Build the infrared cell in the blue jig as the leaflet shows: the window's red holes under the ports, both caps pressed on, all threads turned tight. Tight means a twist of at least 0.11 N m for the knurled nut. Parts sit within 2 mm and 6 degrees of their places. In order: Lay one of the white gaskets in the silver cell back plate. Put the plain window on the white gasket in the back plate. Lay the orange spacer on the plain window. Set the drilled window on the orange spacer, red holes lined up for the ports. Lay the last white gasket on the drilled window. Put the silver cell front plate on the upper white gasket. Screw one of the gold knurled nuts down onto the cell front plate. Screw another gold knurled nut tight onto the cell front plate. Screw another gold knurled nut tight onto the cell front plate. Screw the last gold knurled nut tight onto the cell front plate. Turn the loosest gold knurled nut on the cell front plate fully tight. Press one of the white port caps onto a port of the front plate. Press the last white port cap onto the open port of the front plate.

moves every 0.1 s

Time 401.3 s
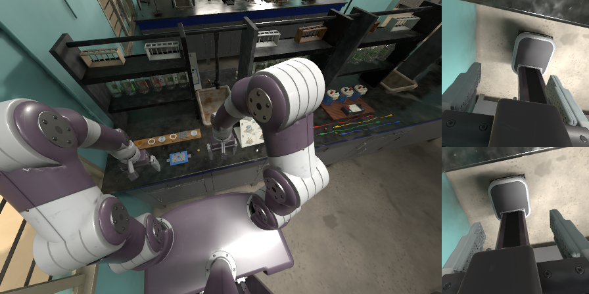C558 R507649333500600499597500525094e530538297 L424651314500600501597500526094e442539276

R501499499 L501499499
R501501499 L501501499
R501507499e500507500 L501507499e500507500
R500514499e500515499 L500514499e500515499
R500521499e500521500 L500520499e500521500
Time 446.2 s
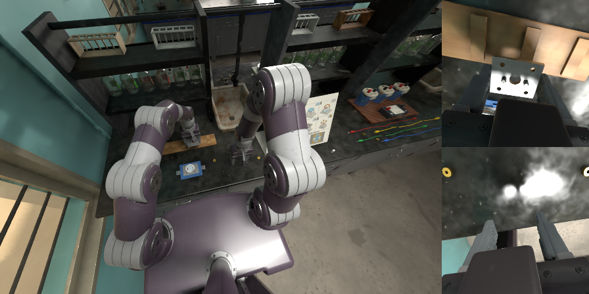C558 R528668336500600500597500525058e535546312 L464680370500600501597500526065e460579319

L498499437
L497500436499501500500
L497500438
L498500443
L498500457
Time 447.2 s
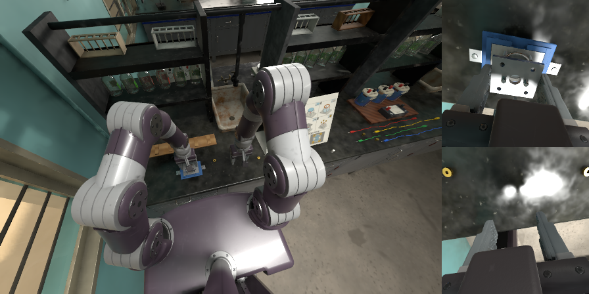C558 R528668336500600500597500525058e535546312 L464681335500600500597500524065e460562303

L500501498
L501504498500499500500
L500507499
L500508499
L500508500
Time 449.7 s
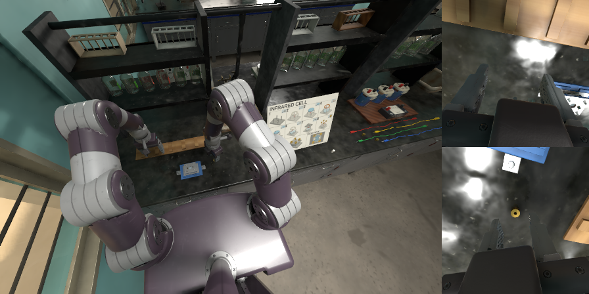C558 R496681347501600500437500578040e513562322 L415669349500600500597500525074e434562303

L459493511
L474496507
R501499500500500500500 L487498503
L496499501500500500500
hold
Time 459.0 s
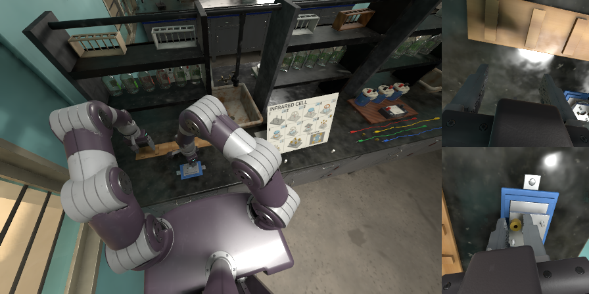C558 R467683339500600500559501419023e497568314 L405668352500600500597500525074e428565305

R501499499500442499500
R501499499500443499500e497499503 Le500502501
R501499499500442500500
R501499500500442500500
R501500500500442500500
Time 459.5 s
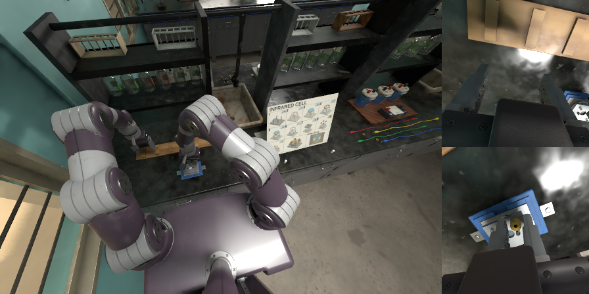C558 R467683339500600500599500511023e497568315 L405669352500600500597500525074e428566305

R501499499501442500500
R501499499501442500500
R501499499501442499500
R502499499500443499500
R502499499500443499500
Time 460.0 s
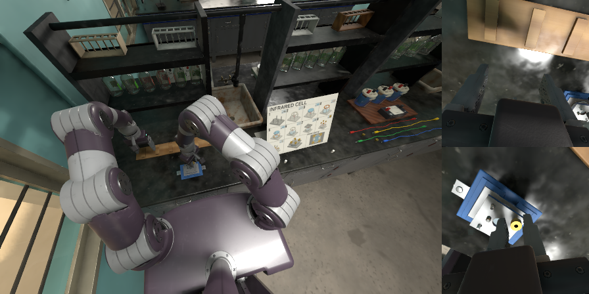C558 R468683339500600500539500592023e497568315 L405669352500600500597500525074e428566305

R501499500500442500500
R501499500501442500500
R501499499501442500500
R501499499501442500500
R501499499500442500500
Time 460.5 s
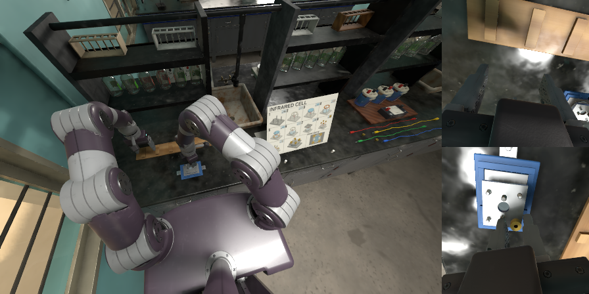C558 R467683339500600500439500579023e497568314 L405669352500600500597500525074e428566305

R501499500500442499500
R501499500501442499500
R501499499501442500500
R502499498500442500500
R502499499500446500487
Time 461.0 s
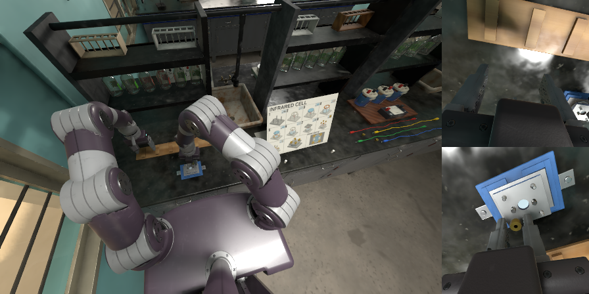C558 R468683339500600500401500486023e497568314 L405669352500600500597500525074e428566305

R501499500500466500500
hold
R501500499501498500500
hold
R501500499500500501495
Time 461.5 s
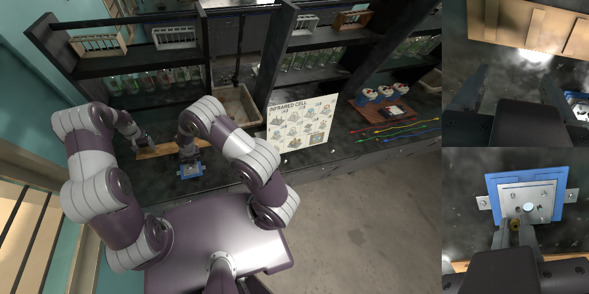C558 R467683339500600500406500466014e497568314 L405669352500600500597500525074e428566305

hold
hold
R501499500500524500500
R501499500500547500500
R501499499500557500500
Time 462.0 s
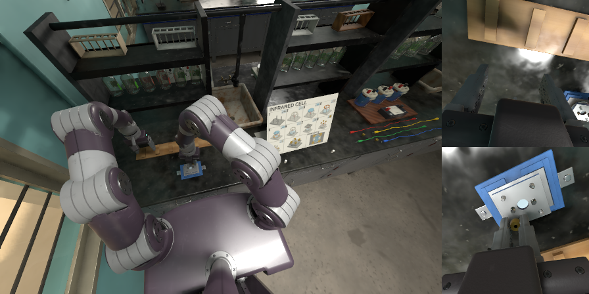C558 R468683339500600500400500509014e497568314 L405669352500600500597500525074e428566305

R501499499500558500500
R501499499499558501500
R501500499499558501500
R502499499500558501500
R502499499500558500500
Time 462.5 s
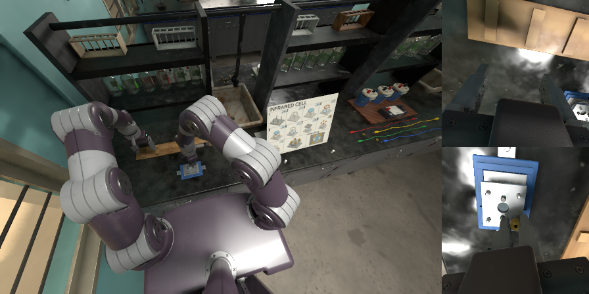C558 R467683339499600501459499591014e497568314 L406669352500600500597500525074e428566305

R502500499499558500500
R502500499499558500500
R502499499499558501500
R502499499499558501500
R502499499499558500500
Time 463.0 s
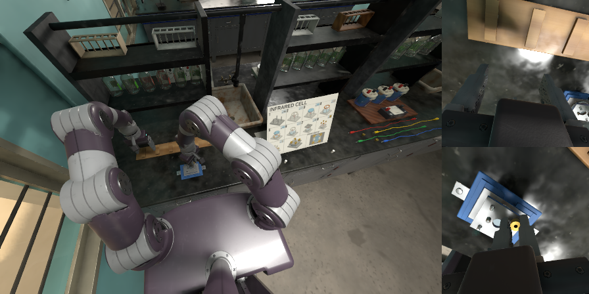C558 R468683339500600500559500581014e497568314 L406669352500600500597500525074e428566304

R502500499500558500500
R502500499500558500500
R501500499500558501500
R501500499499558501500
R501500498499558501500
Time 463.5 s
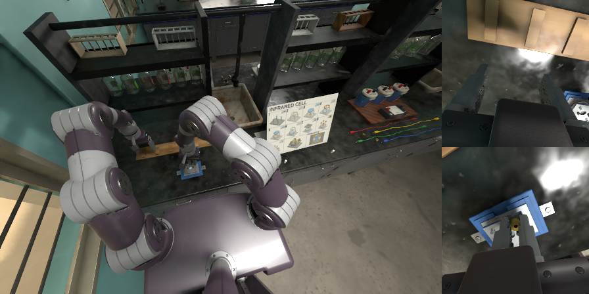C558 R467683339500600500599500488014e497569314 L405669352500600500597500525074e428566305

R501499499500558501500
R501499499500558501500
R501499499500558501500
R501499499500558501500
R501499499500557501500
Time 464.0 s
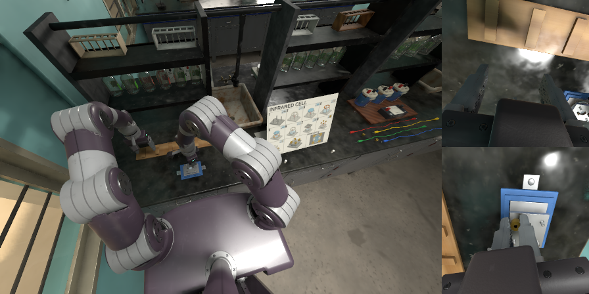C558 R468683339500600500538500408014e497569314 L405669352500600500597500525074e428566304

R501499499500557501500
R501499499500558501500
R501499499499554501510
R501499499499535500509
hold
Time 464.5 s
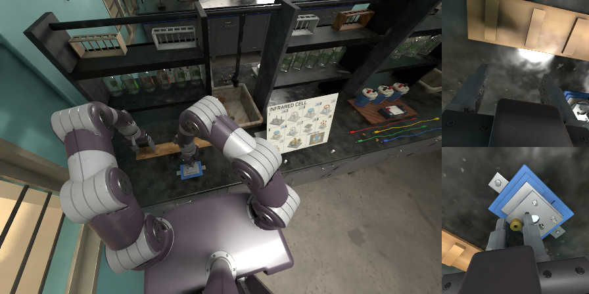C558 R468683339500600500457500410023e497569314 L405669352500600500597500525074e428566305

hold
R501500499501496500500
R501500500501476500500
R501499500500455500500
R501499500500444500500
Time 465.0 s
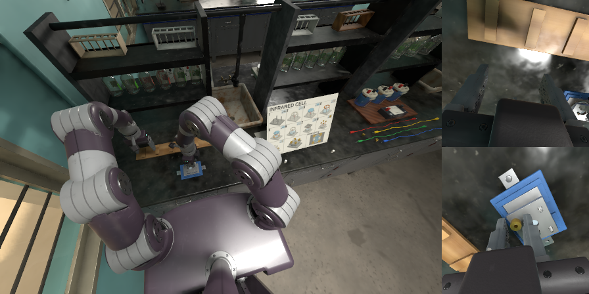C558 R468683339500600500499500400023e497569314 L405669352500600500597500525074e428566305

R501499499500442500500
R501499499500442500500
R501499499500442500500
R501499499501442500500
R501499499501442500500
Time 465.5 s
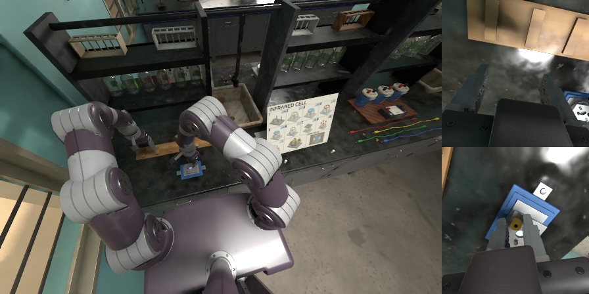C558 R467683339500600500587500450023e497569314 L405669352500600500597500525074e428566305

R502499499500442499500
R502499499500442499500
R501499500500443500500
R501499499500443500500
R501500499500442500500
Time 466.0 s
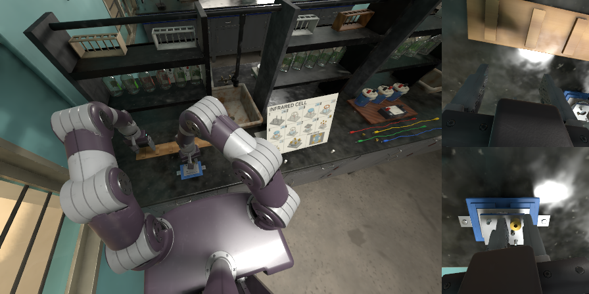C558 R467683339500600500586500551023e497569314 L405669352500600500597500525074e428566305

R501500499501442499500
R501499499501442499500
R501499499500442500500
R502499500500442500500
R502499500501442500500
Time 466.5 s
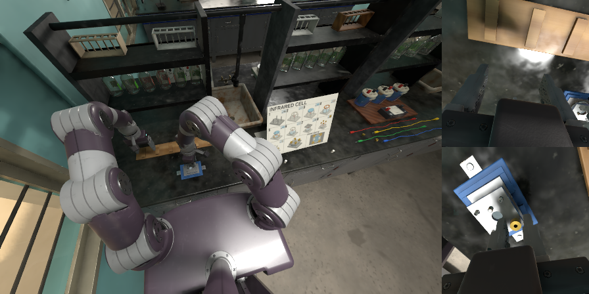C558 R468683339500600500498500600023e497569314 L405669352500600500597500525074e428566305

R501499499501442500500
R501499499501442499500
R501499499501442499500
R501499499500442500500
R501499499500442500500
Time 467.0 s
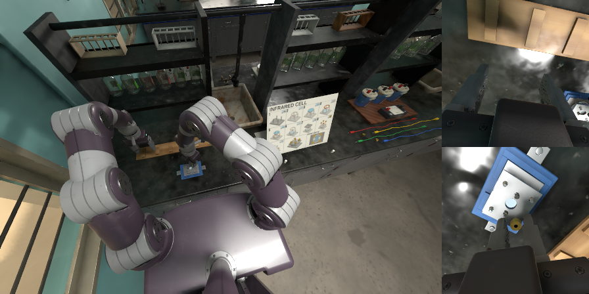C558 R468683339500600500412500547023e497569314 L405669352500600500597500525074e428566305

R501499500501443500500
R501499499501443500500
R501499499500446500487
R501499499500465500500
hold
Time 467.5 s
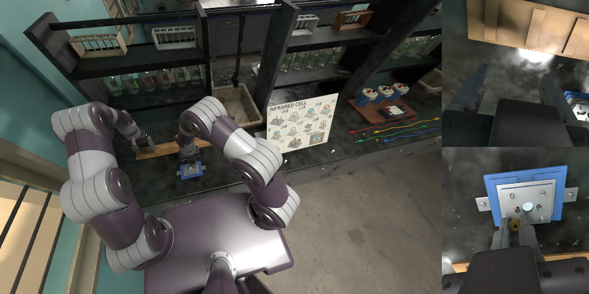C558 R467683339500600500406500466015e497569314 L405669352500600500597500525074e428566305

R501499500500498500500
R501499500500500500495
R501499500501500500504
hold
hold
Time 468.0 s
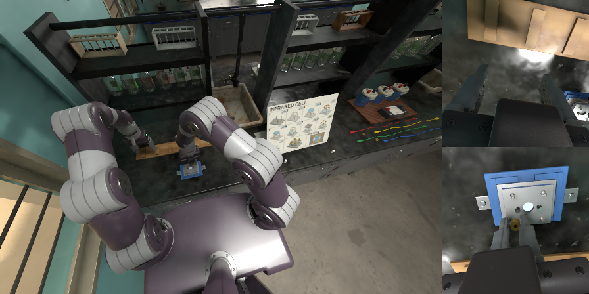C558 R467683339500600500406500466015e497569314 L405669352500600500597500525074e428566305

R501499499500524500500
R501499499499547500500
R501499499499557501500
R502499499500558501500
R502499499500558500500
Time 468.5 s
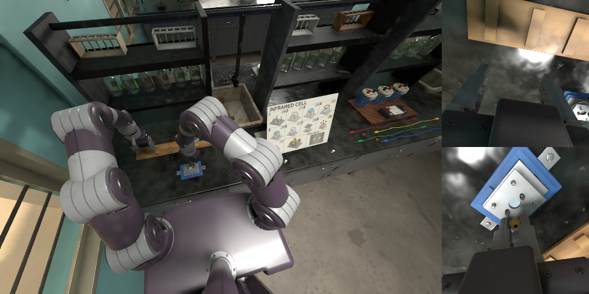C558 R467683339500600500413500549015e498569314 L406669352500600500597500525074e428566305

R502499499500558500500
R502499499499558500500
R502499499499558501500
R502499499500558501500
R502499499500558500500
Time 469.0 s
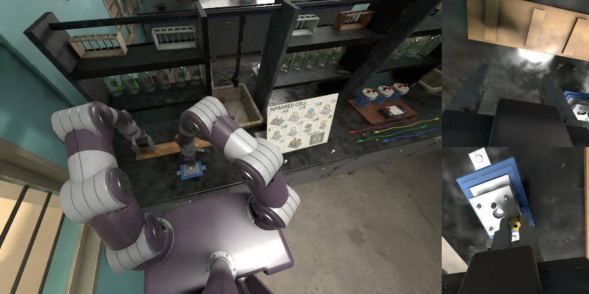C558 R468683339499600500500500600015e498569314 L406669352500600500597500525074e428566305

R502499499499558500500
R502499499499558500500
R502499499499558501500
R502499499500558501500
R502499499499558501500
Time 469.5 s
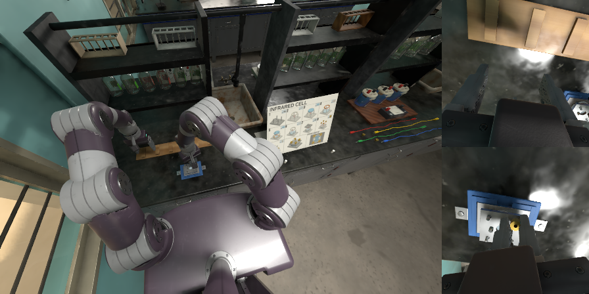C558 R468683339500600501587500549015e498569314 L406669352500600500597500525074e428566305

R501499499499558500500
R501499499499558500500
R501499499500558501500
R501499499500558501500
R501499499500558501500
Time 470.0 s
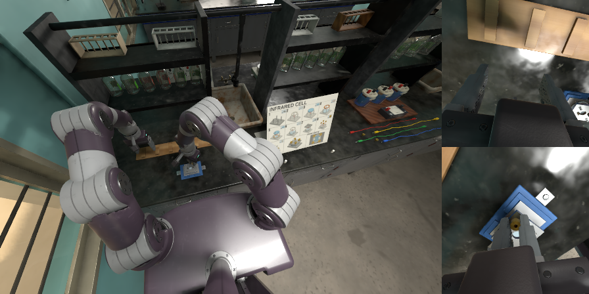C558 R468683339500600500586500448015e498569314 L405669352500600500597500525074e428566305

R501499499500557501500
R501499499500557501500
R501499499500558501500
R501499499500558501500
R501499499500558500500
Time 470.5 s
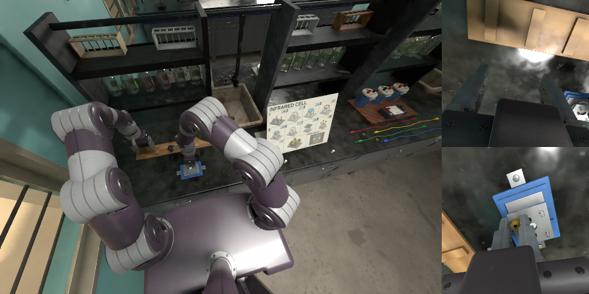C558 R468683339500600500498500400015e498569314 L405669352500600500597500525074e428566305

R501499499499554500510
R501499499500535501508
hold
R501500499500502500500
R501499500500496500500
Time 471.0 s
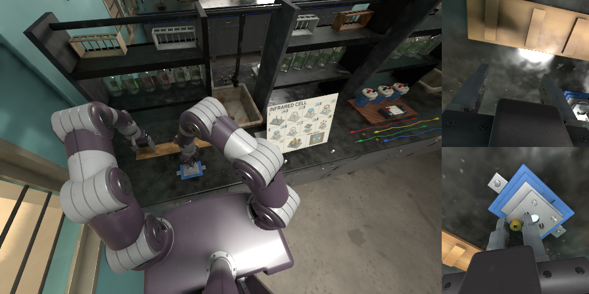C558 R467683339500600500457500410023e498569314 L405669352500600500597500525074e428566305

R501499500500476500500
R501499499500455500500
R501499499500444500500
R501499499501442500500
R501499499501442500500
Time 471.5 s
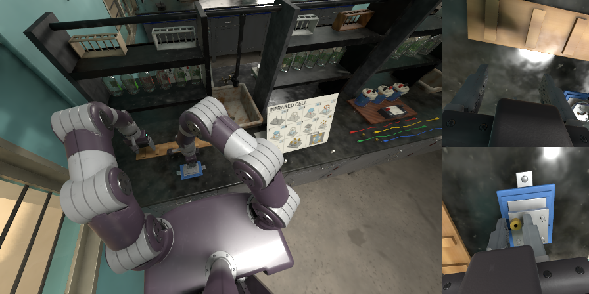C558 R468683339500600500540500408023e498569314 L405669352500600500597500525074e428566305

R501499499500442499500
R501499500500442499500
R501499500500442500500
R502500499500442500500
R502499499500442500500
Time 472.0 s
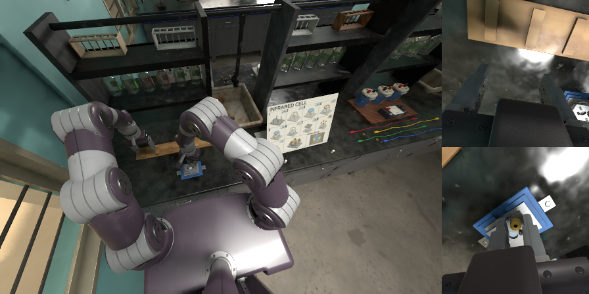C558 R468683339500600500600500490023e498569314 L405669352500600500597500525074e428566305

R501499499501442500500
R501499499501442500500
R501499499501442499500
R501499500500443499500
R501499500500443499500
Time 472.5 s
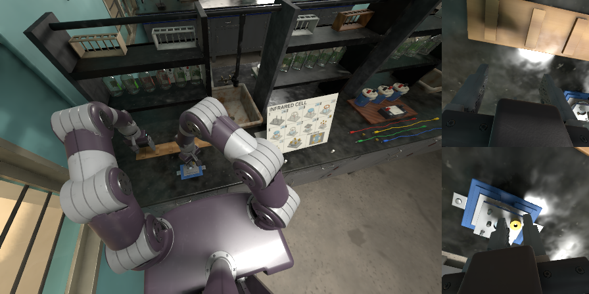C558 R468683339500600500558500582023e498569314 L405669352500600500597500525074e428566305

R501499499500442500500
R501499499501442500500
R501499499501442500500
R501499499500442500500
R501499499500442499500
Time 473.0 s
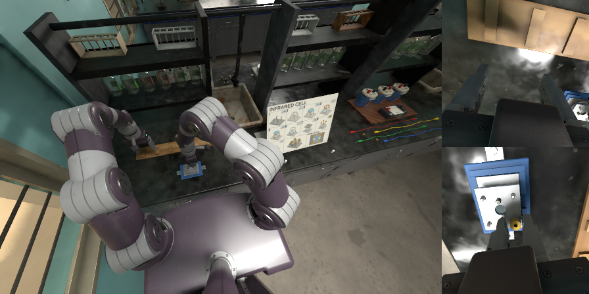C558 R467683339500600499457500590023e498569314 L405669352500600500597500525074e428566305

R502500500501442499500
R501499499501442500500
R501499499500442500500
R501499499500442500500
R501499500501442500500
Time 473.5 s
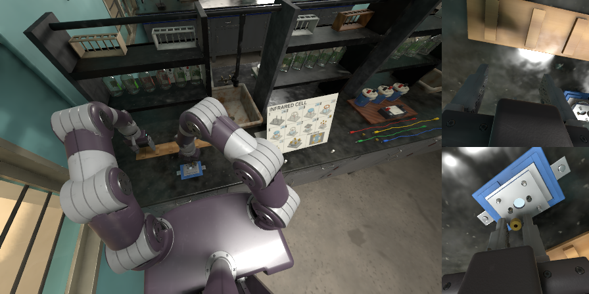C558 R467683339500600500400500507023e498569314 L405669352500600500597500525074e428566305

R501499500501446500487
R501499499500466500500
R501499499500487500500
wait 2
R502499499500501500495
hold
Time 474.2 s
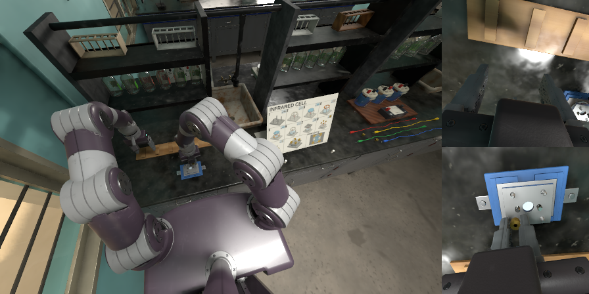C558 R467683339500600500406500466015e498569314 L405669352500600500597500525074e428566305

hold
R501499499500523501500
R501499499500547501500
R501499499499557501500
R501499499499558500500
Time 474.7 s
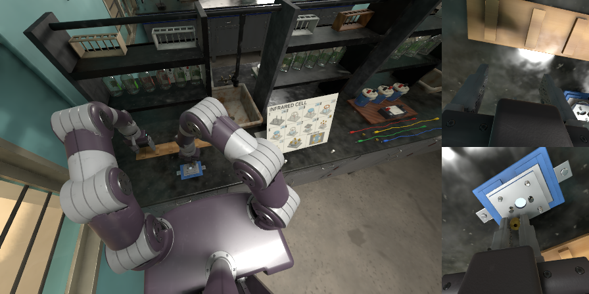C558 R467683339500600500402500519015e498569314 L405669352500600500597500525074e428566304

R501499499499558500500
R501499499500558500500
R501499499500558501500
R501499499500558501500
R501499499500558501500
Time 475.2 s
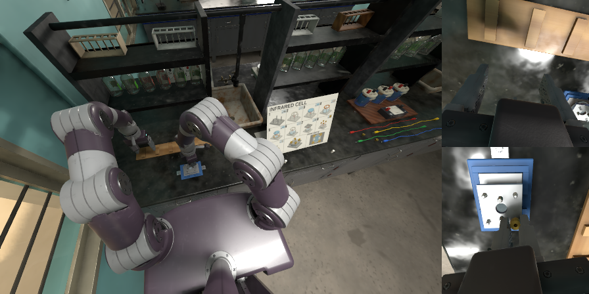C558 R467683339500600500469500595015e498569314 L405669352500600500597500525074e428566305

R501499499500558501500
R501499499499558501500
R501499499499558501500
R501499499499558500500
R501499499500558500500
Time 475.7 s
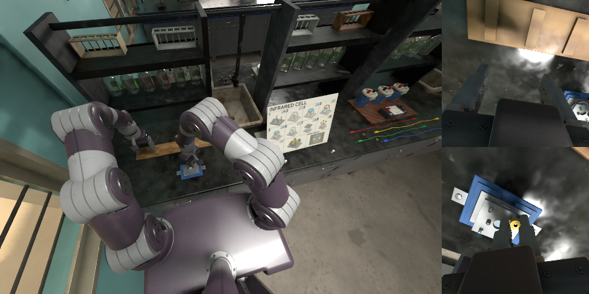C558 R468683339500600500567500574015e498569314 L405669352500600500597500525074e428566305

R501499499500557501500
R501499500500557501500
R501499500499558501500
R501499499500558501500
R501499499500558501500
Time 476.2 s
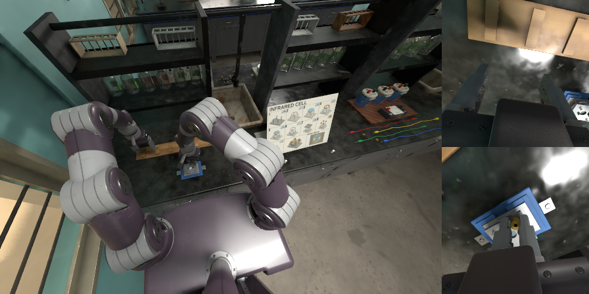C558 R468683339500600500598500478015e498569314 L405669352500600500597500525074e428566305

R501499499500558501500
R501499499500558501500
R501500499500558500500
R501499499499558501500
R501499499500558501500
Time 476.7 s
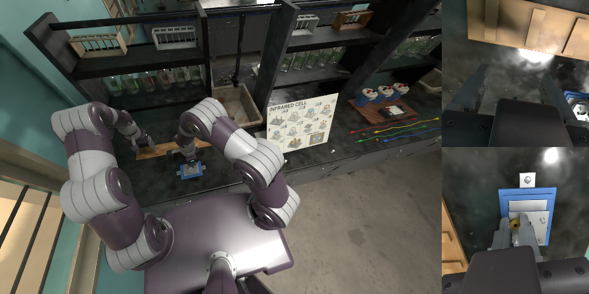C558 R467683339500600500529500404014e498569314 L405669352500600500597500525074e428566305

R502499499500558501500
R501500499500554500500
R501499499500534500500
R501499499500513500500
hold
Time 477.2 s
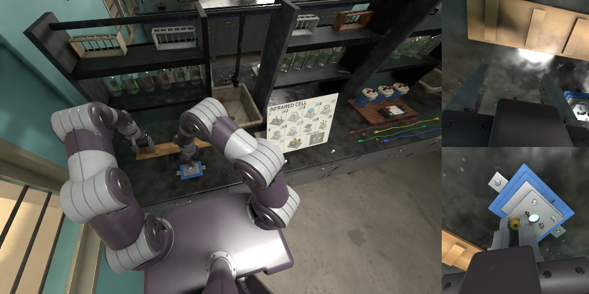C558 R467683339500600500457500409014e498569313 L405669352500600500597500525074e428566304

hold
R501499499500500500510
hold
hold
hold
R502498500
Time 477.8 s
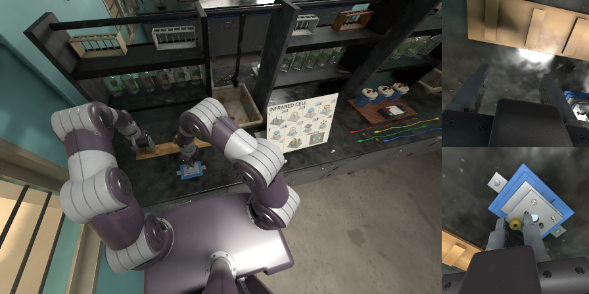C558 R467683339500600500457500410024e498569314 L405669352500600500597500525074e428566305

R502491500
R504484500500497500516
R516484501500481500500
R530489503500464500500
R540495504500453500500
